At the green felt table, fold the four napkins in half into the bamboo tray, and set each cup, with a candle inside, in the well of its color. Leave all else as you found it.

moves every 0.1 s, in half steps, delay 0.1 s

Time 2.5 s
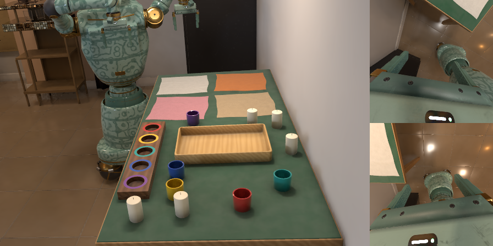C526 R409615716500600499402500479110e336565724 L493613775501600500402501479110e492547847

B530457565
B531456566
B531456566
B530456567
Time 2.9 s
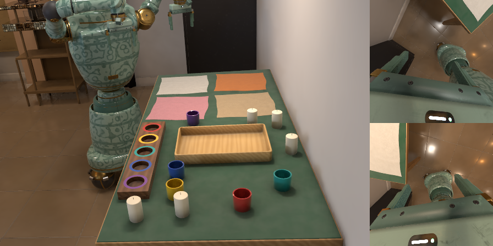C526 R416615708500600499407500462110e343565700 L488613781501600500408501462110e472547851

B530456567
B531456567
B531456567
B531456567
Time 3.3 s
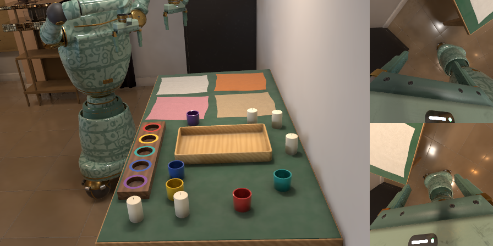C526 R426615699500600499418500442110e356565677 L479613787501600500419501442110e450547852

B530456566
B530457565
B529458564
B529459563
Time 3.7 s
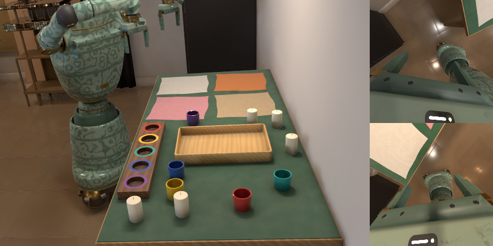C526 R436615693501600499432500427110e372565658 L471613790501600500432501426110e429547848

B528459562
B527460560
B526461559
B526463557
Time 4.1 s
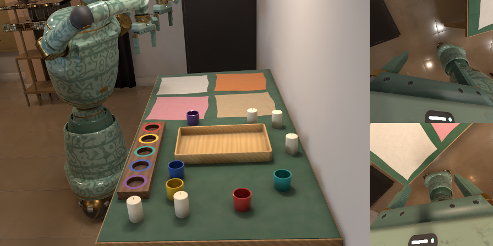C526 R447615690501600499447500415110e391565643 L462613791501600501448501415110e410547840

B525464555
B523465552
B522467549
B521469547
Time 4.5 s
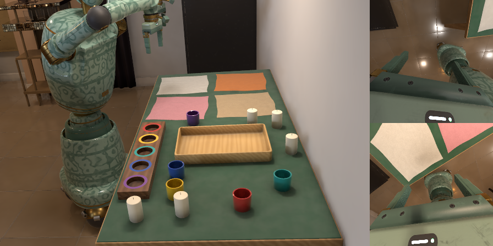C526 R457615689501600499462500408110e410565633 L455613791500600501462501407110e395547831

B520470544
B518472542
B517474539
B516476536
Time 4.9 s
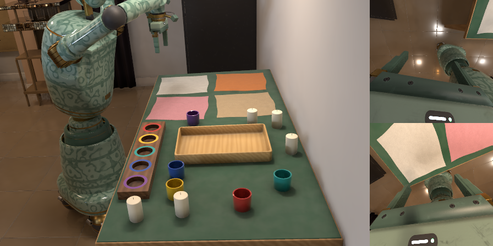C526 R465616689501600500475500403110e426565627 L449613790500600501475501403110e384547821

B514478532
B513480529
B511483526
B509485522
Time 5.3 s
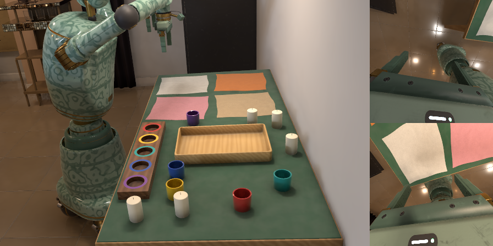C526 R471615690501600500484500401110e438565624 L445613789500600501485501401110e377547813

B508487519
B507490516
B505492512
B503494508
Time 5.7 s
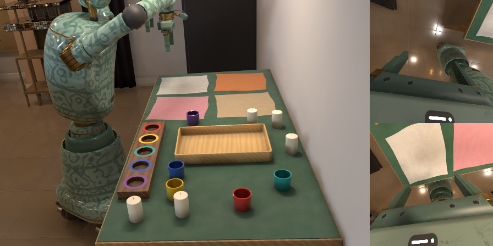C526 R474615691501600500490500401110e446565623 L443613789500600501490501400110e373547808

hold
hold
hold
hold
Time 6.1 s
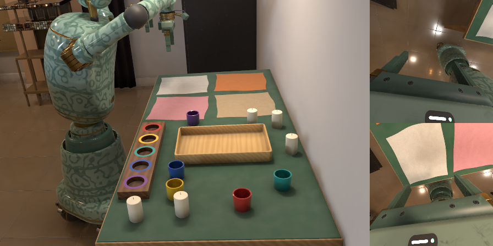C526 R474615691501600500491500400110e448565623 L442613788500600501491501400110e372547807

hold
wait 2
L498504500496502499500
L498508500490502497500e493526523
L498514500485504496500e493542535
